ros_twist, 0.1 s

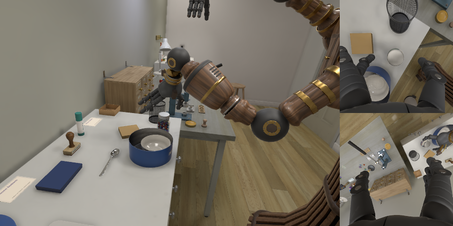R 666 26 1347, 0 0 -100, 0 100 0, 126, tips 0 -75 145, 23 74 147, 0 74 147, -23 74 147. L 668 283 978, 33 -27 -91, -64 -77 0, 101, tips 0 61 145, 23 -103 129, 0 -58 147, -23 -103 129. Camera 298 905 1274, 44 -80 -40, -86 -51 7

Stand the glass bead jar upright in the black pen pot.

right_twist: {linear: {x: 0.000, y: 0.000, z: 0.000}, angular: {x: 0.00, y: 0.00, z: 0.00}}
right_gripper: {position: 0.126}
right_thumb: {thumb_x: 0.000, thumb_y: 0.000, thumb_z: 0.000}
right_index: {index_x: 0.000, index_y: 0.000, index_z: 0.000}
right_middle: {middle_x: 0.000, middle_y: 0.000, middle_z: 0.000}
right_ring: {ring_x: 0.000, ring_y: 0.000, ring_z: 0.000}
left_twist: {linear: {x: -0.002, y: 0.004, z: -0.028}, angular: {x: 0.00, y: 0.00, z: 0.00}}
left_gripper: {position: 0.086}
left_thumb: {thumb_x: 0.000, thumb_y: -0.017, thumb_z: 0.003}
left_index: {index_x: 0.000, index_y: 0.000, index_z: 0.000}
left_middle: {middle_x: 0.000, middle_y: 0.043, middle_z: 0.002}
left_ring: {ring_x: 0.000, ring_y: 0.000, ring_z: 0.000}
